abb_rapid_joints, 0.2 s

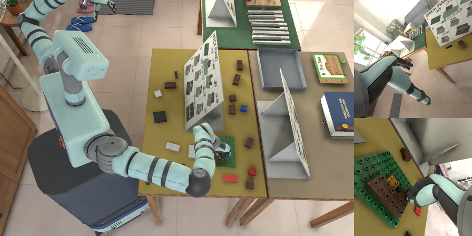R joints 84 75 -94 112 73 -92 126, 515 -348 822, -11 -18 -98, 84 -54 1, 0, tips 12 35 103, 18 44 105, 4 41 105. L joints -36 88 82 120 131 -104 56, 350 438 1122, 0 0 -100, -100 0 0, 81, tips 13 10 103, 18 -89 104, 3 -90 105. Torso joints 194. Base. Camera 78 -683 2014, 26 44 -86, 86 -51 0
T_ROB_R: MoveAbsJ [84.1,74.6,-94.3,111.8,73.3,-92.2,126.4], vmax, fine, tool0;
T_ROB_R: g_MoveTo 0.0;
T_ROB_R: Set_thumb [12.3,34.8,102.7];
T_ROB_R: Set_index [18.1,43.9,105.1];
T_ROB_R: Set_middle [3.8,40.6,105.1];
T_ROB_L: MoveAbsJ [-35.8,88.3,82.2,119.9,130.8,-103.7,56.0], vmax, fine, tool0;
T_ROB_L: g_MoveTo 80.6;
T_ROB_L: Set_thumb [12.7,10.3,103.3];
T_ROB_L: Set_index [17.8,-89.0,104.3];
T_ROB_L: Set_middle [3.4,-89.5,105.3];
Set_torso [194.3];
Set_base [0.0,0.0,0.0];

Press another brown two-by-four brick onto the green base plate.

T_ROB_R: MoveAbsJ [83.1,73.8,-94.5,111.1,72.1,-91.5,126.8], vmax, fine, tool0;
T_ROB_R: Set_thumb [11.5,35.5,102.3];
T_ROB_R: Set_index [17.6,43.0,104.1];
T_ROB_R: Set_middle [3.9,39.7,104.7];
T_ROB_L: MoveAbsJ [-35.8,88.6,82.1,119.8,130.7,-103.6,56.0], vmax, fine, tool0;
